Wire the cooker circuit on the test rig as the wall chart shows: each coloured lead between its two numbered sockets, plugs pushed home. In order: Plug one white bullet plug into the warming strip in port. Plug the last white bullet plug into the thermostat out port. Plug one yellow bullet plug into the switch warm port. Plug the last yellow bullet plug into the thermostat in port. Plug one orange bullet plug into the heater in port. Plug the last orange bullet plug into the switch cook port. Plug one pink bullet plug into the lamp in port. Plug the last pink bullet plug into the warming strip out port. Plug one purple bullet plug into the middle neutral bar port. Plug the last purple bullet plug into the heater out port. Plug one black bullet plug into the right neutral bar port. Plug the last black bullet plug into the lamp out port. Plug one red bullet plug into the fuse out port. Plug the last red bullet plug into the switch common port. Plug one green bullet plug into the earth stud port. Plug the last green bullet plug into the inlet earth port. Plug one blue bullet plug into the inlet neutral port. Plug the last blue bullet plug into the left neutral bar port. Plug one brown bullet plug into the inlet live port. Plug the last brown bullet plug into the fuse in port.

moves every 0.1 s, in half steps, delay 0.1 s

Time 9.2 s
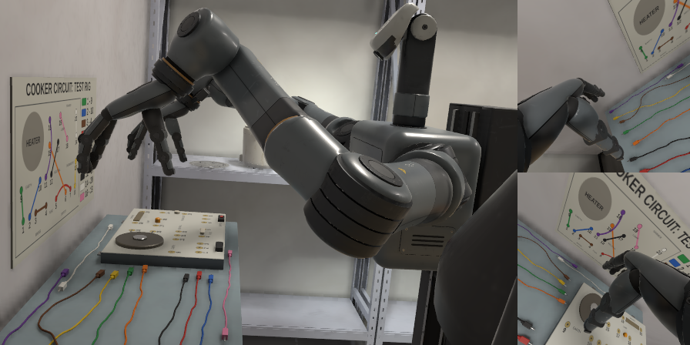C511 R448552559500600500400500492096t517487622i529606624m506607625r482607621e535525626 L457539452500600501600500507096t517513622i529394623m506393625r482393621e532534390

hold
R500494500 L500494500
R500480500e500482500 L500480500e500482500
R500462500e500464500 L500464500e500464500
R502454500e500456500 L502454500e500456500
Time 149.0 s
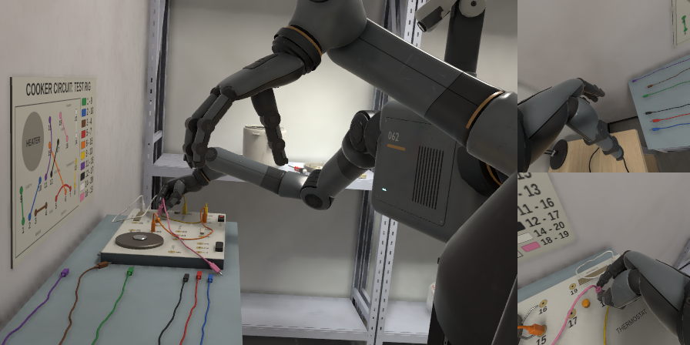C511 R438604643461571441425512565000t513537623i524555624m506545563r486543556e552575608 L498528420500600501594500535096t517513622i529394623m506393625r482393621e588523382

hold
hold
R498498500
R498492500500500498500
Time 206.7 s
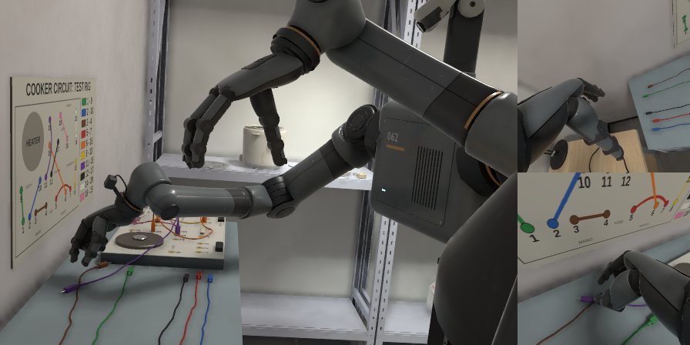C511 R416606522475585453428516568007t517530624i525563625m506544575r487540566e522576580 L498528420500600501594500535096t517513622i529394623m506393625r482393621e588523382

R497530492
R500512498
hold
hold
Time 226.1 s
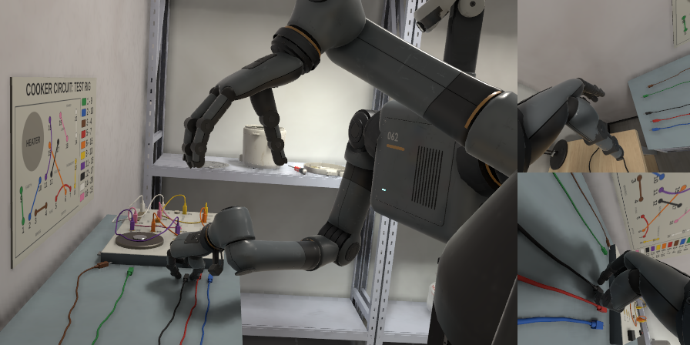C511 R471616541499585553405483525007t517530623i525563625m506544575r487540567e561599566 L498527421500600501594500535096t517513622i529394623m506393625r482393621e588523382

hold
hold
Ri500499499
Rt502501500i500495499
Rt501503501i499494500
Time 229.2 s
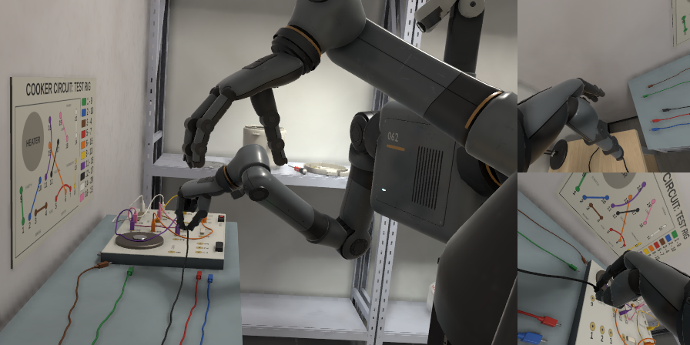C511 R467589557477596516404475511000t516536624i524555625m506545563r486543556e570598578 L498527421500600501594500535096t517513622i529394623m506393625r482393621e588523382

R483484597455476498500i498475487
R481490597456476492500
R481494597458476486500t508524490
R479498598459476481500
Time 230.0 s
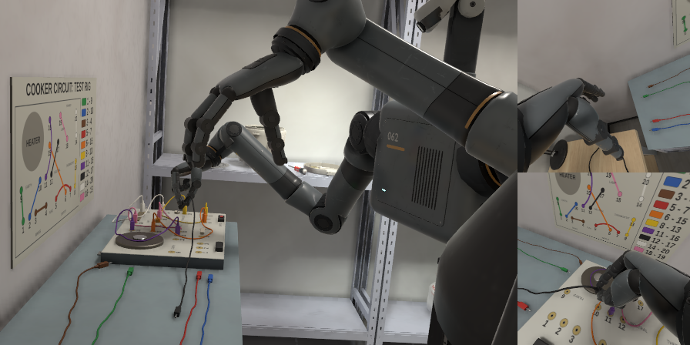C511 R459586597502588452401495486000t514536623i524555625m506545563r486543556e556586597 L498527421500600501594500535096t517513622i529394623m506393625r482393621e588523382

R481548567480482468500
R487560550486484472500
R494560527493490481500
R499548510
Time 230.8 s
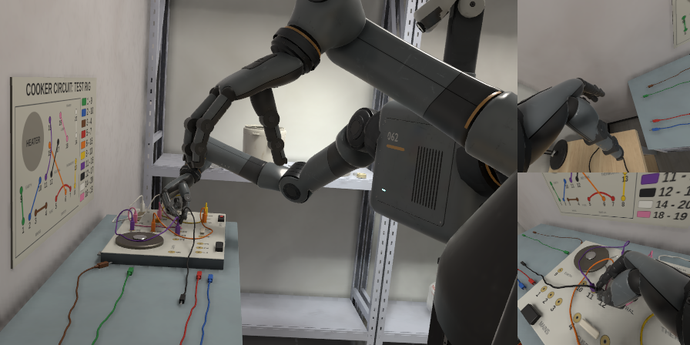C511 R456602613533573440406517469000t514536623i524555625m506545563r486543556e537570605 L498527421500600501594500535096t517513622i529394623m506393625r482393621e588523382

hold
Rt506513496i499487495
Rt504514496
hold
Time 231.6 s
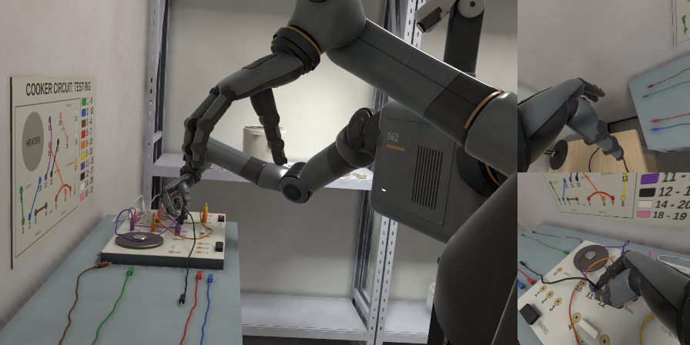C511 R456602613532574440406516469000t518535624i524556626m506545563r486543556e538570604 L498528421500600501594500535096t517513622i529394623m506393625r482393621e588523382

R499504504493500509500
R498508502497500505500
R498510500498500502500t502513496
R500510500
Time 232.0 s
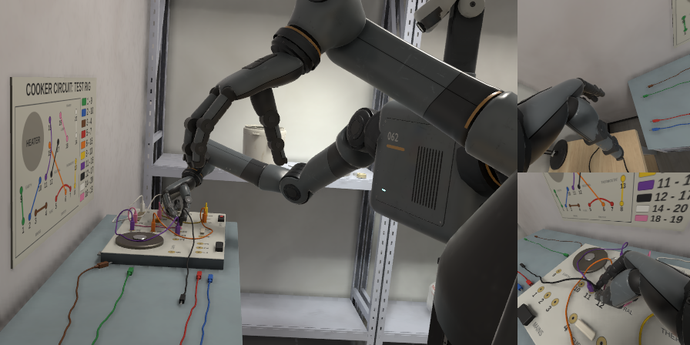C511 R455603614528573437406509468000t518535624i524556626m506545563r486543556e538571604 L498527421500600501594500535096t517513622i529394623m506393625r482393621e588523382

R502510500
hold
Rt504516495i499484494
Rt503515495i499485494
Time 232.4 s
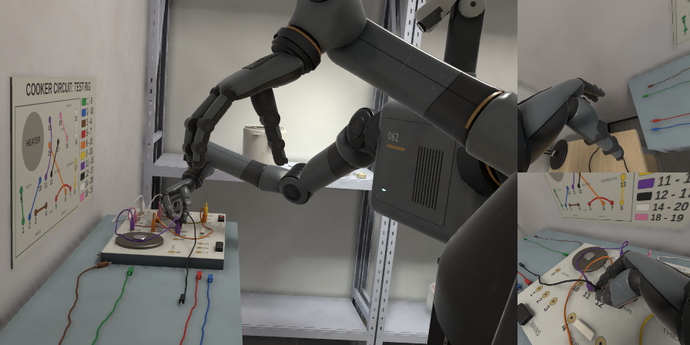C511 R455605613527573437405508468000t517535624i524556626m506545563r486543556e538571604 L498527421500600501594500535096t517513622i529394623m506393625r482393621e588523382

Rt503516495i499484494
Rt503518494i498482492
Rt503521492i498479490
R496504503502500500500t504524491i498477489
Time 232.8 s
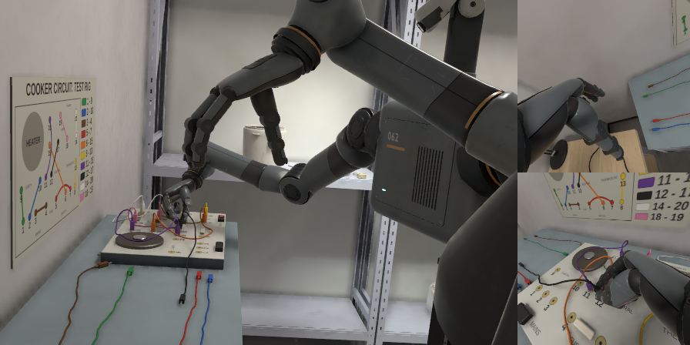C511 R455605614527573437405508468000t516535624i524555626m506545563r486543556e538571604 L498528421500600501594500535096t517513622i529394623m506393625r482393621e588523382

R493506507502500498500t505526490i498475488
R493506507501500496500
R493506505503502495500t506525490i498476488
R495508505
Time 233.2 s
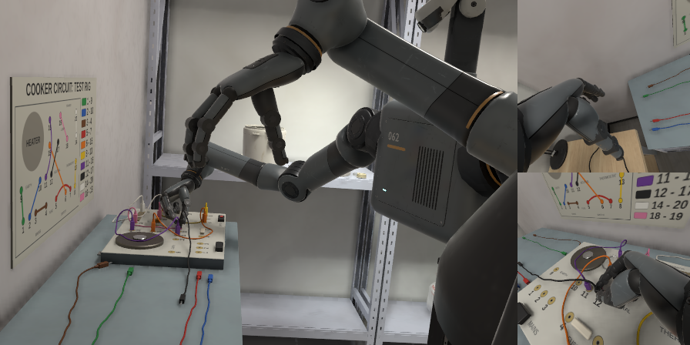C511 R455605615528573438406510468000t515535624i524555626m506545563r486543556e536569604 L498527421500600501594500535096t517513622i529394623m506393625r482393621e588523382

hold
hold
R498506500
hold
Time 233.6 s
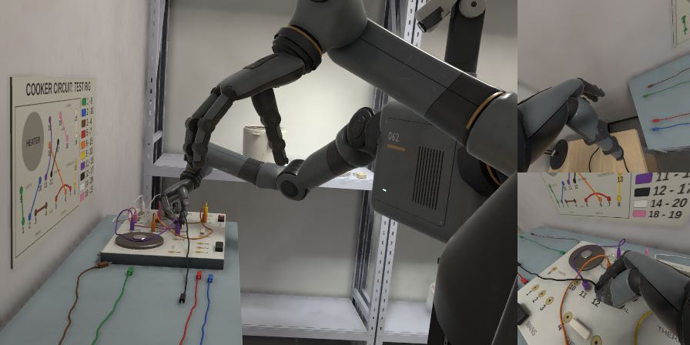C511 R454606615529573438405511469000t515535624i524554625m506545563r486543556e535568604 L498527420500600501594500535096t517513622i529394623m506393625r482393621e588523382

hold
R496504501501500496500t506528488i498474486
R496502501503500494500t507530487i498472485
R496504499503500495500
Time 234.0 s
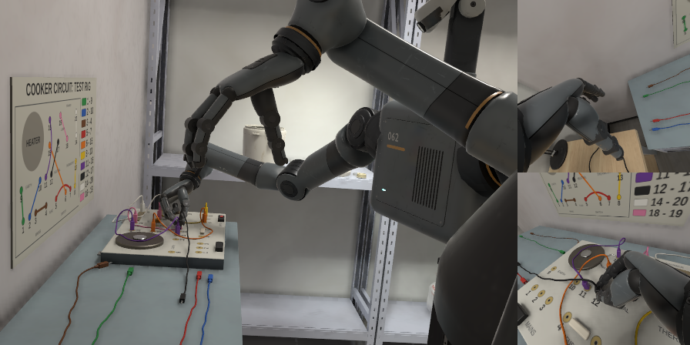C511 R454606615530573438406513469000t515535624i524554625m506545563r486543556e535568604 L498527421500600501594500535096t517513622i529394623m506393625r482393621e588523382

R498508498
R500512500
R500516500
R500518498
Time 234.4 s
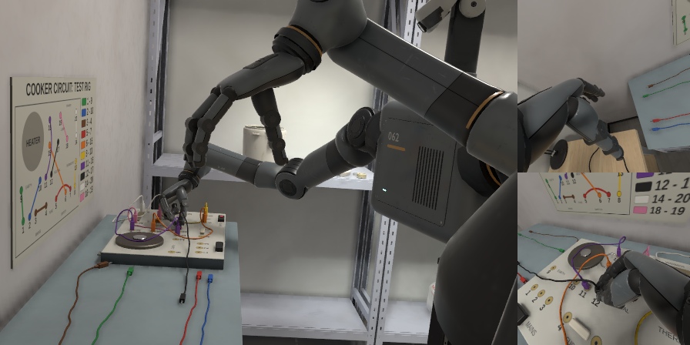C511 R454606615531573439406515469000t515536624i524554625m506545563r486543556e534567604 L498527420500600501594500535096t517513622i529394623m506393625r482393621e588523382

R500522498
R500524498500500498500
R500524498
R500522500
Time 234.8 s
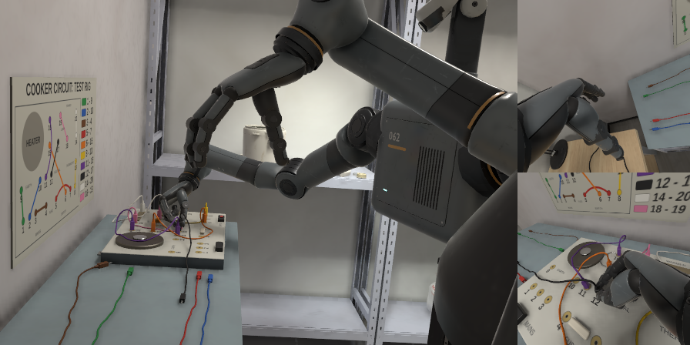C511 R454608615531573439406515469000t515536624i524554625m506545563r486543556e534567604 L498527420499600501594500535096t517513622i529394623m506393625r482393621e588523382

R500524498
R500524498t505529487i498471484
hold
R500514500
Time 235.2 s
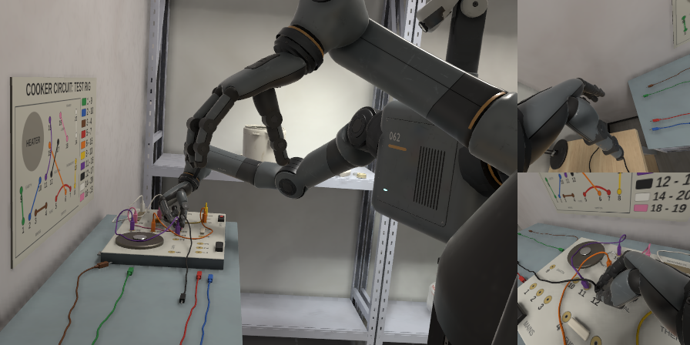C511 R454608615531573439406515469000t514536623i524554625m506545563r486543556e533567604 L499527420499600501594500535096t517513622i529394623m506393625r482393621e588523382

R500502500
R498498500
R498494502
R498494502
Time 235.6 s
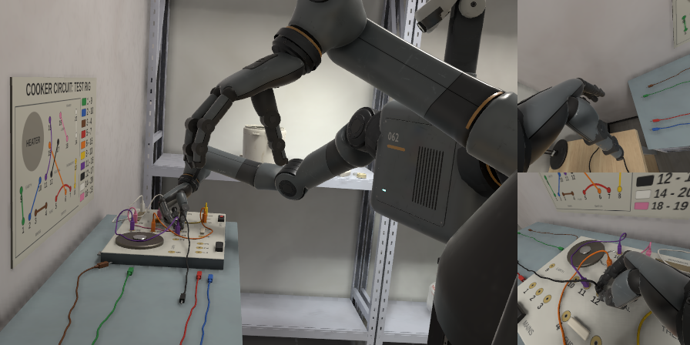C511 R454609614532573439406515469000t511537623i524554625m506545563r486543556e534568604 L498528420500600501594500535096t517513622i529394623m506393625r482393621e588523382

hold
hold
R500500500500500500500
R500500500
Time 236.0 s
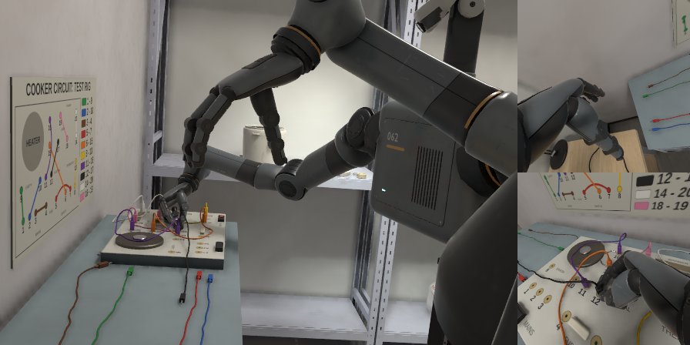C511 R454609614532573439406516469000t510538622i524554625m506545563r486543556e534568604 L498527421500600501594500535096t517513622i529394623m506393625r482393621e588523382

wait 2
Rt510527489
R498498502t509521492i498477488m500499502r500500502
R498494502500500502500t507507498i499493496m500499506r500498506
R496494503t506495501i501506499m500500508r500498506
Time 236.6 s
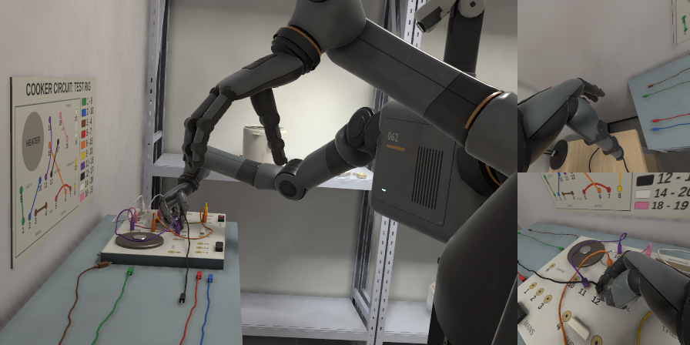C511 R454609614532573439406516469000t510538622i524554625m506545564r486543556e534568604 L498527421500600501594500535096t517513622i529394623m506393625r482393621e588523382

Rt506492501i501508500m500500506r500499505
Rt506493501i501508500m500500506r500500506
Rt504495500i500505500r500499504
R502500500t501499500i500501500
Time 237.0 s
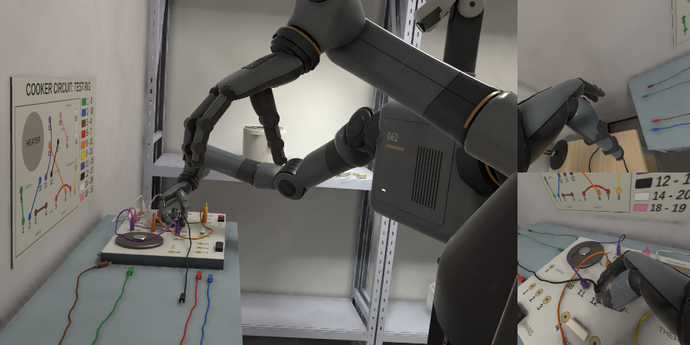C511 R454608615532573440406515469006t516531623i525562625m506544573r487541564e534568604 L498527421500600501594500535096t517513622i529394623m506393625r482393621e588523382

Rr500500501
Rt499501500
hold
R500494500
R500488500
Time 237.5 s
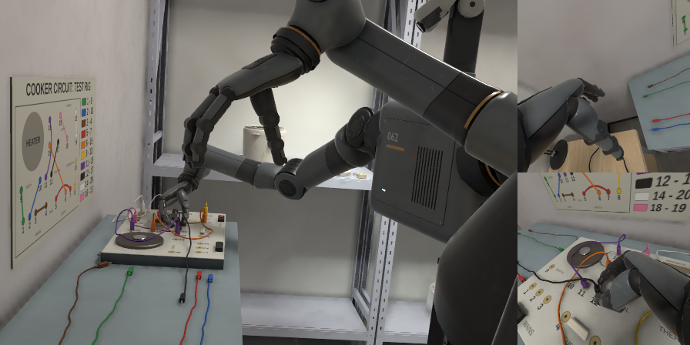C511 R454608615532573440406515469007t517530623i525563625m506544575r487540567e534568604 L498528421500600501594500535096t517513622i529394623m506393625r482393621e588523382

R500484500
R502484500
R502490500
R500496500
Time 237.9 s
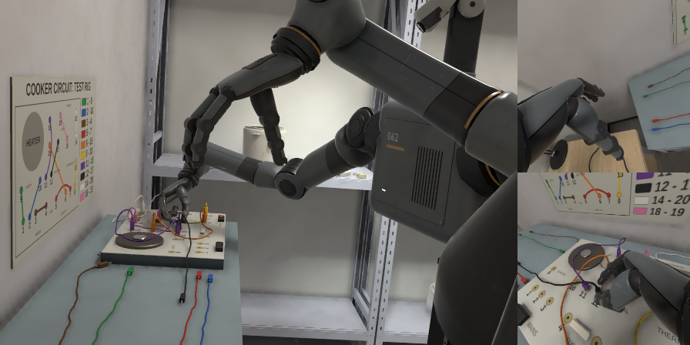C511 R454605615532573440406515469007t517530623i525563625m506544575r487540567e534568604 L498528421500600501594500535096t517513622i529394623m506393625r482393621e588523382

hold
hold
R500496498502492502500
R500490498509482505500
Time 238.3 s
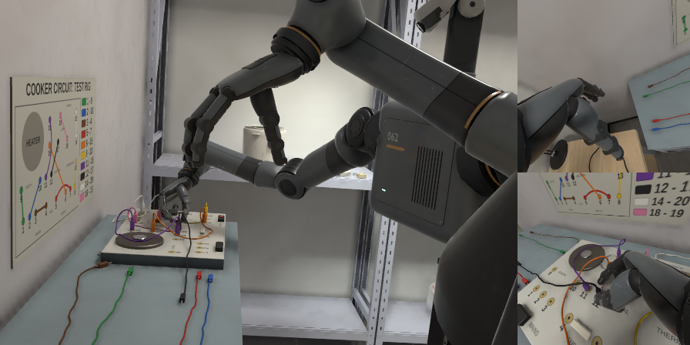C511 R454605615532573440406515469007t517530623i525563625m506544575r487540567e534567604 L498528421500600501594500535096t517513622i529394623m506393625r482393621e588523382

R499490496513474506500
R499492492513470508500
R499496494509478505500
R500496498504490501500
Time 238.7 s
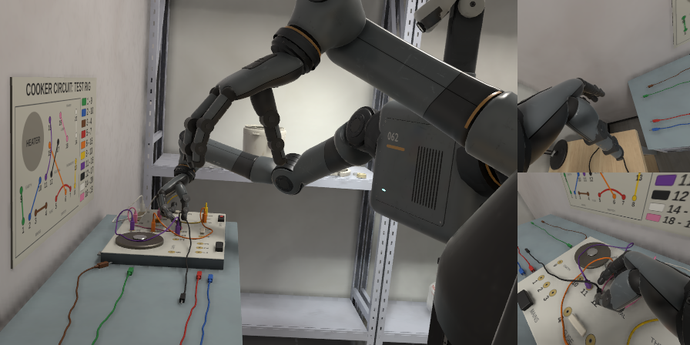C511 R454603614538579451412514454007t517530623i525563625m506544575r487540567e531564604 L498528421500600501594500535096t517513622i529394623m506393625r482393621e588523382

hold
hold
hold
hold
R500508498
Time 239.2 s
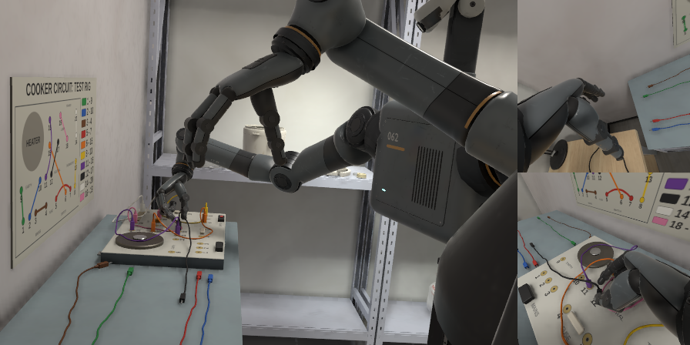C511 R454603614539580455414514451007t517530623i525563625m506544575r487540567e530563604 L498527421500600501594500535096t517513622i529394623m506393625r482393621e588523382

R500514498
R500516500
R500512500
R500510500
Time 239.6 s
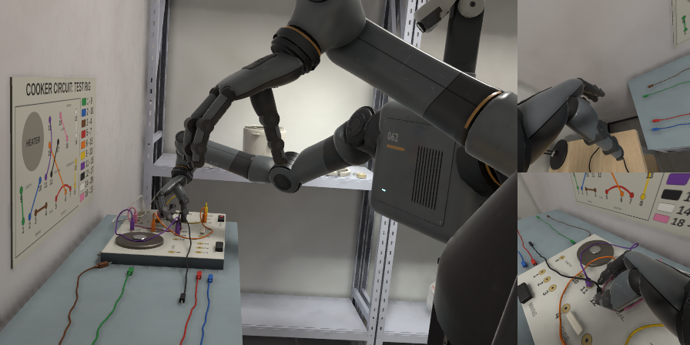C511 R454605614539580455414514451007t517530623i525563625m506544575r487540567e530563604 L498528421500600501594500535096t517513622i529394623m506393625r482393621e588523382

R500506500
hold
hold
Rt500502500i500497500
Rt500504500i500495500
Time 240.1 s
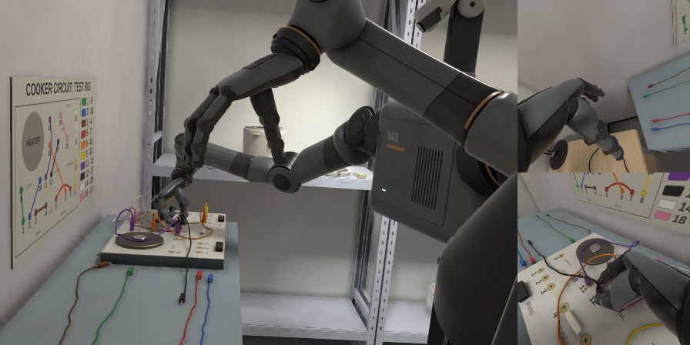C511 R454607614539580455414514451007t517530623i525563625m506544575r487540567e530563604 L498528421500600501594500535096t517513622i529394623m506393625r482393621e588523382

Rt500504500i500495500
Rt500504500i500495500
Rt500499500i500495500
Rt499500500i500497500
